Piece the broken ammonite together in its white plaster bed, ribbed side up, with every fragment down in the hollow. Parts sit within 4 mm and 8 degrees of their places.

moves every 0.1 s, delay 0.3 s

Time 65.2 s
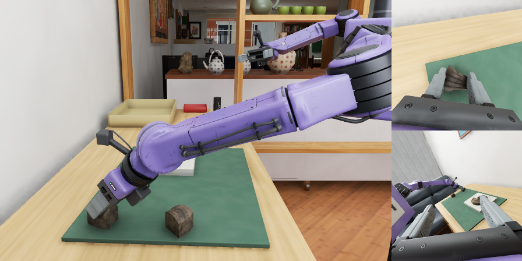C515 R555514570449507414416518551094e661480607 L451584401438571534548500587045e563515368

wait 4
L500488500
L500475500
L500455500500497500500
L502442502500494500500
L506438513500487500500
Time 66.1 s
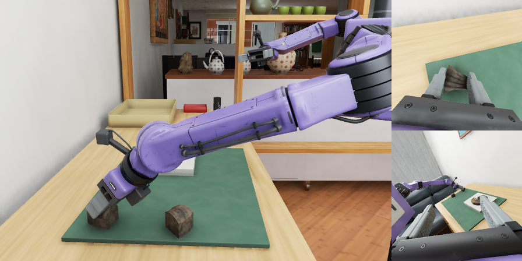C515 R555514570449507414416518551094e661480607 L451583401438571534548500587045e563515368

L511443528500480500500
L516460546500473500500
L520476559500468501500
L523489567500466501500
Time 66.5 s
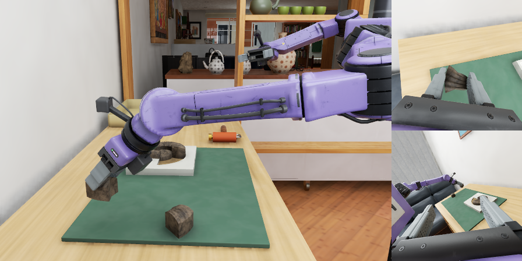C515 R555514570449507414416518551094e661480607 L452566403436571530542500591045e567515366

L525495569500464501500
L526497568500463502500
L527498567500461502500
L528498567500461502500
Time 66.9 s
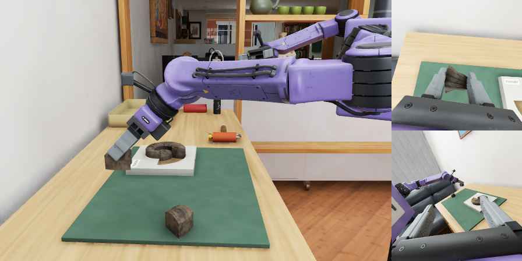C515 R555514570449507414416518551094e661480607 L458559420431572507511500599045e566513367

L528498568500461501500
L529499569500463500500
L531500570500464500500
L533500573500466500500
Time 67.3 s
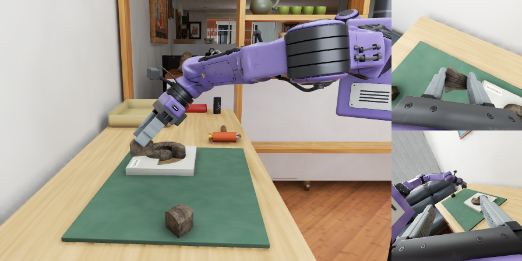C515 R555514570449507414416518551094e661480607 L467558441433571479470500595045e547505378

L533501574500468500500e468489597
L532510570500473500500
L528521563501479500500
L520536544501487500500
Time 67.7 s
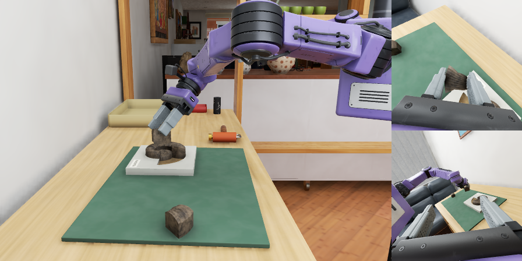C515 R555514570449507414416518551094e661480607 L476559462446571455436500577045e528496405

L511544525
L505545510
L501539502
L501526500
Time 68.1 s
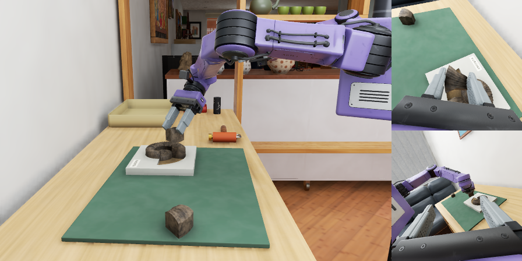C515 R555514571449507414416518551094e661480607 L484565480457571444421500561045e523497432

hold
hold
hold
hold
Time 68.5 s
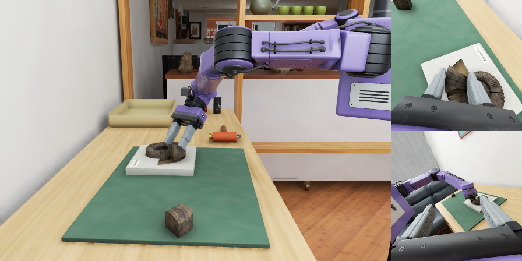C515 R555514570449507414416518551094e661480607 L484577482458571444420500560045e522505436

hold
L500500502500497500500
L500501504500494500500
L500502506500492500500
L500503505
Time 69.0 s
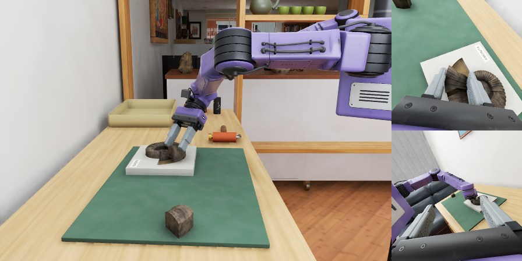C515 R555514570449507414416518551094e661480607 L484578482458571444420500560045e522506436

L500504502
L500505501
L500506500
L500506500
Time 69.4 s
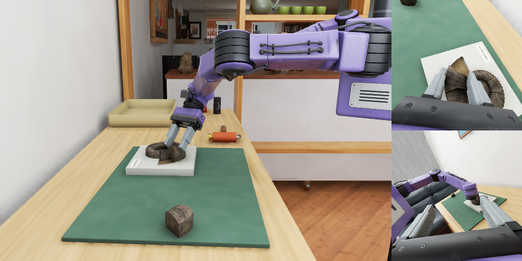C515 R555514571449507414416518551094e661480607 L484578483462571441416500554045e523507440

L500505500
hold
hold
hold
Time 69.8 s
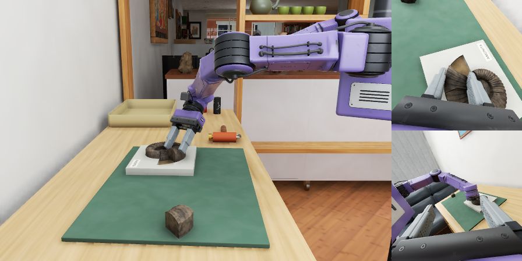C515 R555514570449507414416518551094e661480607 L484580483462571441416500554045e523508440

L500501500500499500510
L500501500500499500508
hold
hold
L502494500
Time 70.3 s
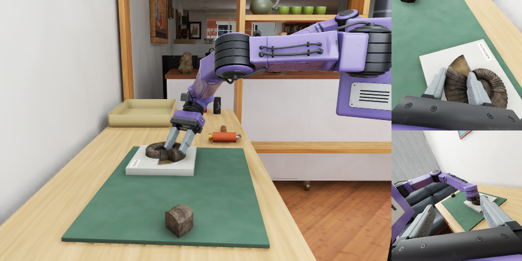C515 R555514570449507414416518551094e661480607 L484581483462571441416500554053e523509441

L503482501500501500500
L506472494
L508467477
L510472456500500500517
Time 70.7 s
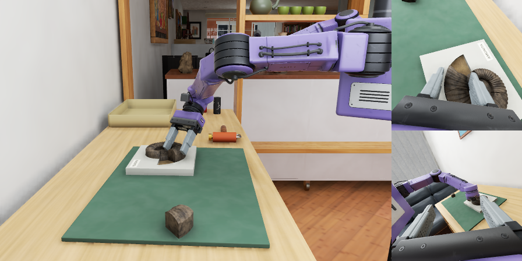C515 R555514570449507414416518551094e661480607 L484580483462571441416500554053e523509441

L510481437
L510491424
L510497419
L510500417499500500500
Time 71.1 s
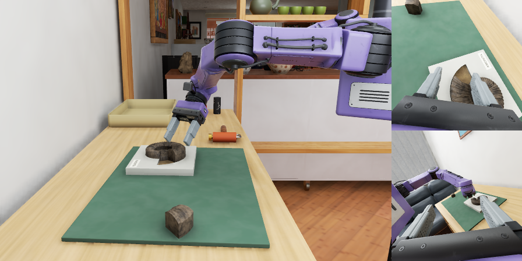C515 R555514571449507414416518551094e661480607 L487571476461571441416499554070e522502434

L510500417
L510501416
L510501416
L510501417
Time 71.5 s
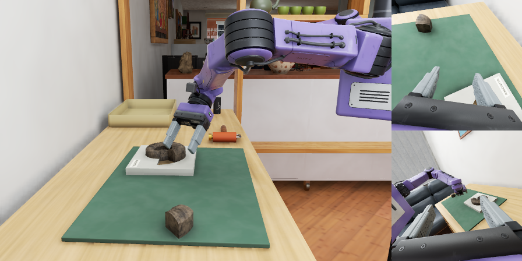C515 R555514570449507414416518551094e661480607 L489570452461571441416499555070e526499411

L510501418
L510502421499500500500
L509504427
L506507436e560529464
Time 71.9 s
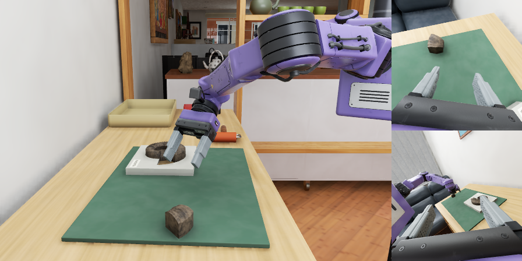C515 R555514570449507414416518551094e661480607 L492570426461571441416499555070e539501387

L501512448e546522477
L498513461e530512487
L498510477
hold
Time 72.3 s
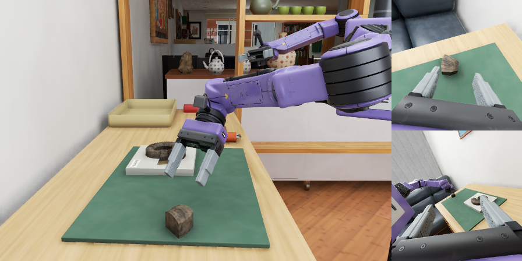C515 R555514570449507414416518551094e661480607 L494571404461571442416499555070e560512370

L500502496
hold
hold
hold
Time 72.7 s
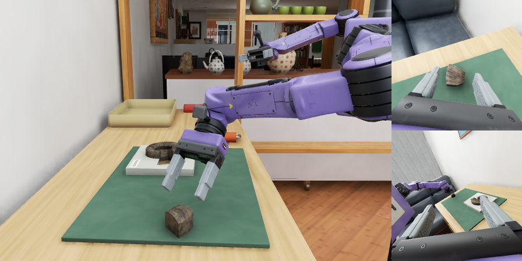C515 R555514570449507414416518551094e661480607 L494574397461571441416500555070e567515366

L497511495
L494522491
L492528489
L492526489
L495518493
